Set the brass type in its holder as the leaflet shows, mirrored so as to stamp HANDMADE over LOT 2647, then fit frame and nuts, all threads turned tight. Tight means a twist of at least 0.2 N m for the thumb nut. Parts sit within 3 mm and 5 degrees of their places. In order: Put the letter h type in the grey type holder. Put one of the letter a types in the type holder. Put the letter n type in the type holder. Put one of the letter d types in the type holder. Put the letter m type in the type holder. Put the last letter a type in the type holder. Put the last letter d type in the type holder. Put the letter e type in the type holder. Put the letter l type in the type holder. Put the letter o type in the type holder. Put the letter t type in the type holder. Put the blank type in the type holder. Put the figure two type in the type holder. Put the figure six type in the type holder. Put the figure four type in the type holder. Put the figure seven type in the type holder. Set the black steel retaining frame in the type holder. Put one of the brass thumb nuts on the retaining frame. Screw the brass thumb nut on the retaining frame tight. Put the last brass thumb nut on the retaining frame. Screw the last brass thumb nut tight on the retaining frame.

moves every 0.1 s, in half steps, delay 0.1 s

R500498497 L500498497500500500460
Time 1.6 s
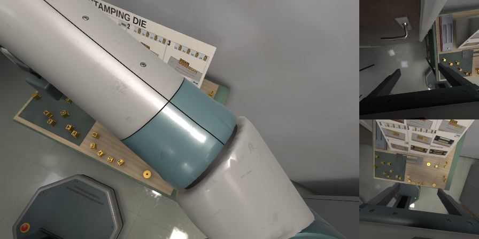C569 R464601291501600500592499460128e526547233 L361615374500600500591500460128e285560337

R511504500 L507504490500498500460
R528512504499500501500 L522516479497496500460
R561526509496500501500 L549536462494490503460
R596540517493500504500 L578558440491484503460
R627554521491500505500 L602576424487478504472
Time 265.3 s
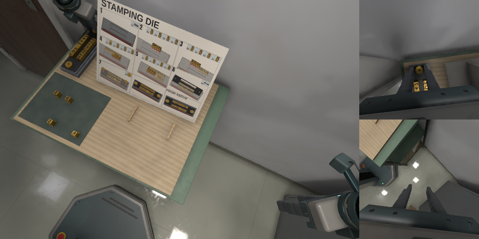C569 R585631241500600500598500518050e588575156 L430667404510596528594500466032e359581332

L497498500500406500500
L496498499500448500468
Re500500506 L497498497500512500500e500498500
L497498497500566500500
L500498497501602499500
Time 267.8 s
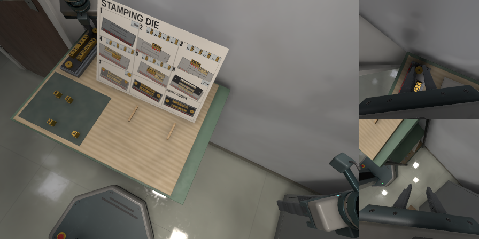C569 R586631241500600500598500518050e589575156 L430667404497596529600500508023e368579333

L499498499501612499500
L499498499500616500500
L500498497500614500500
L500498497501612499500
L499498499503610500500e503530500
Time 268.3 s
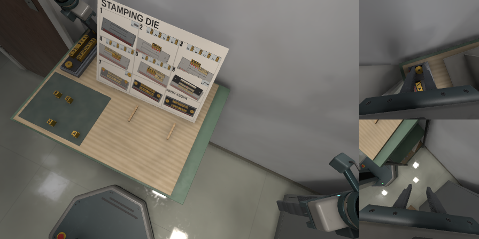C569 R585631241500600500598500518050e588575156 L431667404520596521573499432023e357583332

L499498499503588500500
L499498499503556500510
L497498500501506499509
L497498500501456499500
Re500500508 L496498499500420500500e500476500
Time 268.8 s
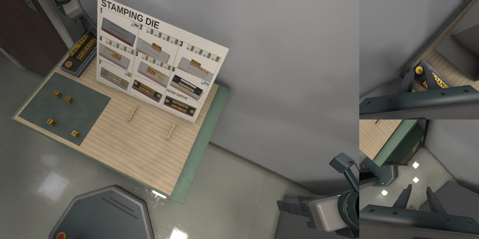C569 R585631241500600500598500518050e589575156 L431667404526596513546500411032e358586332

L499496499500400500500
L497496500500392500500
L497498500501388499500
L496498499500384500500e555478508
L496498499500378500500
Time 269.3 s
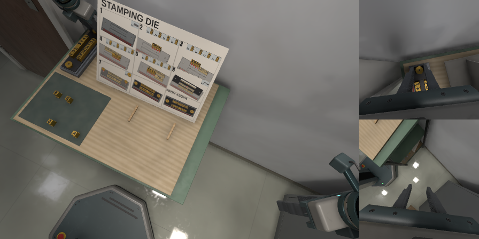C569 R585631241500600500598500518050e588575156 L430667404510596528595500468032e360580332

L496496499500394500500
L499498499503428500500
L499498499503484500468
L497498500501546501500
Re500498506 L500498497500590500500e455510496
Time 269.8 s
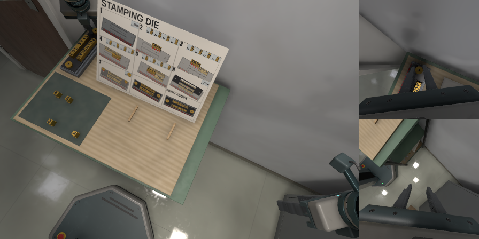C569 R586631241500600500598500518050e588575156 L430667404498595530600500505025e366579333

L500498497500612500500
L500498497500616500500
L498498496500614500500
L498498496500610500500e486524498
L497498497501610499500
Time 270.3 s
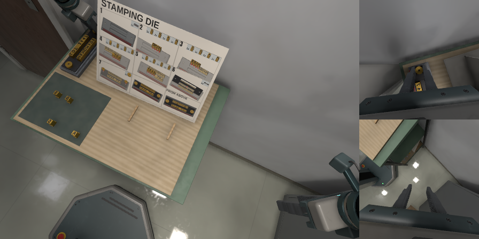C569 R585631241500600500598500518050e588574156 L431667404518596523580500440025e358581332

L497498497501594499500
L497498497501562499500
L497498497503532500500
hold
L496498499
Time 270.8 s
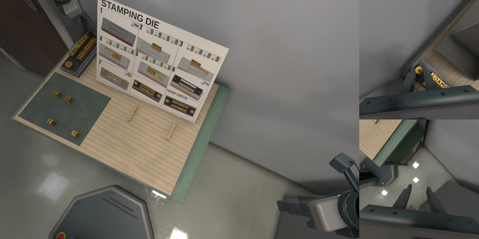C569 R586631241500600500598500518050e588574156 L431667404527595512542500409025e357585332

hold
hold
L494498500501466501510
L494498500499434501507
L497496500500406500500e506474503
